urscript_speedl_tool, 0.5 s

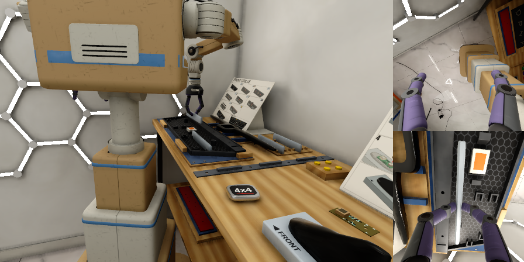R -5 238 1171, 1 100 -1, -93 0 -37, 6, tips 0 -11 145, 0 11 146. L -486 157 1053, 0 100 0, 100 0 -6, 126, tips 0 75 146, 0 -74 147. Base. Camera 328, 1 27 96, 100 -3 0

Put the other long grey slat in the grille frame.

speedl(in_tool([-0.179, 0.093, 0.019, 0.04, -0.07, 0.09]), a=5) # right
rq_move(255) # right
set_thumb([0.000, 0.000, 0.000]) # right
set_index([0.000, 0.000, 0.000]) # right
speedl(in_tool([0.000, -0.003, 0.001, -0.01, 0.00, 0.00]), a=5) # left
rq_move(0) # left
set_thumb([0.000, 0.000, 0.000]) # left
set_index([0.000, 0.000, 0.000]) # left
set_base([0.000, 0.000, 0.000])
